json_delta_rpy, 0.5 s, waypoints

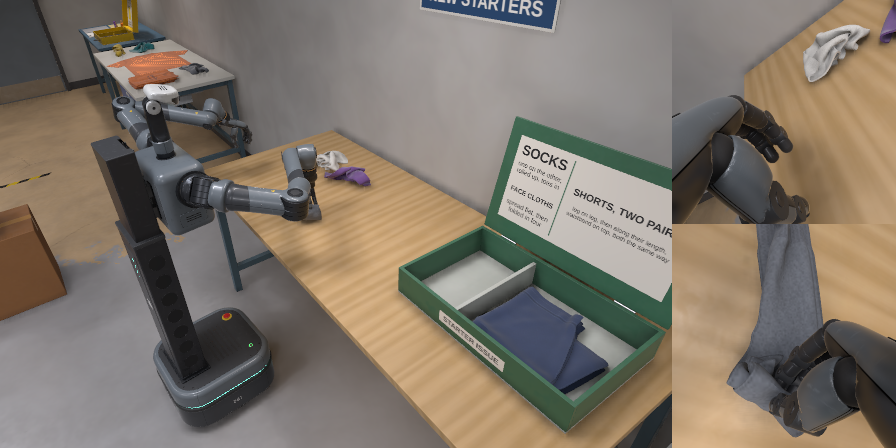R 501 -179 69, -20 -56 -80, 26 76 -59, 1, tips 17 39 123, 24 57 125, 6 57 124, -13 52 122. L 495 343 184, 0 0 -100, -100 -8 0, 47, tips 16 -15 124, 26 -78 125, 6 -78 124, -15 -78 121. Base. Camera -363 -1563 1076, 48 67 -56, 79 -61 -6

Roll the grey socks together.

{"right": {"position": {"x": 8.2, "y": 29.2, "z": -9.3}, "rotation": {"roll": -11.8, "pitch": 4.2, "yaw": 5.5}, "thumb": {"thumb_x": 6.2, "thumb_y": 37.4, "thumb_z": -21.4}, "index": {"index_x": -1.8, "index_y": -22.4, "index_z": -11.1}, "middle": {"middle_x": 0.0, "middle_y": -12.3, "middle_z": -5.8}, "ring": {"ring_x": -0.1, "ring_y": -0.6, "ring_z": -0.2}}, "left": {"position": {"x": -0.1, "y": 0.0, "z": 0.0}, "thumb": {"thumb_x": 0.1, "thumb_y": -0.4, "thumb_z": 0.0}, "index": {"index_x": 0.2, "index_y": -0.1, "index_z": 0.0}, "middle": {"middle_x": 0.0, "middle_y": -0.3, "middle_z": 0.0}, "ring": {"ring_x": 0.3, "ring_y": -0.2, "ring_z": 0.0}}}
